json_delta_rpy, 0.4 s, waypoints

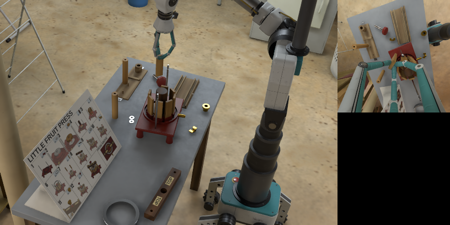R 535 9 290, 5 -6 -100, -67 74 -7, 5, tips 0 -14 199, 4 4 198, -5 4 198. Base. Camera 119 1560 1378, 17 -73 -66, -96 -28 7

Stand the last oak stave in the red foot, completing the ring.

{"arm": {"position": {"x": -6.9, "y": 64.2, "z": -15.3}, "rotation": {"roll": 0.3, "pitch": 0.0, "yaw": 7.9}, "grip": 0.00, "thumb": {"thumb_x": 0.0, "thumb_y": 11.7, "thumb_z": -4.2}, "index": {"index_x": -10.0, "index_y": -9.0, "index_z": -5.0}, "middle": {"middle_x": 10.0, "middle_y": -8.0, "middle_z": -4.0}}, "base": {"forward": 0.0, "left": -0.1, "turn_left": 0.0}}
